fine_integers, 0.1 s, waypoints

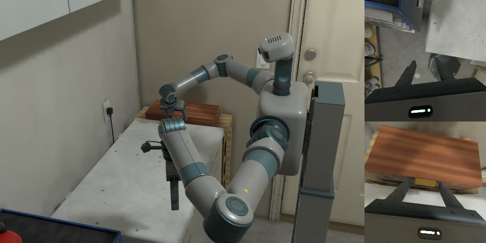R 625 -486 868, 1 -57 -82, -100 -1 0, 92. L 342 423 1043, 0 0 -100, 33 -94 0, 63. Base. Camera 5 1402 1854, 27 -85 -45, -96 -29 -2
62516,-48603,86806,18859,-18692,5887,9196,34206,42299,104300,30943,5230,-9,6277,0,0,0

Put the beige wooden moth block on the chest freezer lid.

62322,-47160,89587,18892,-18743,5849,9196,34192,42230,104334,30821,5201,-15,6277,12,-4,-2
